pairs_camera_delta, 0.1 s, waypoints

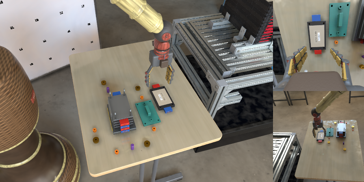R 104 -46 1075, 0 67 74, -95 22 -20, 92. Camera 1538, 1 -67 -74

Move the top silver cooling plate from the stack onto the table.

position x=-64 y=-22 z=-102 rotation rx=-0.1 ry=-0.2 rz=+0.2
